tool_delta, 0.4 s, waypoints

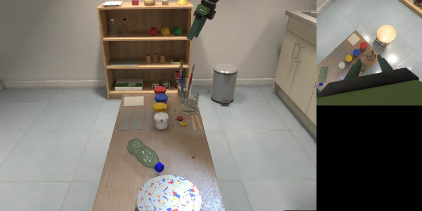R 156 315 1201, -35 92 15, 49 5 87, 57. Camera 644, -1 49 87, 100 1 0

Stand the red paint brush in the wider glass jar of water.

R463505592500498500500
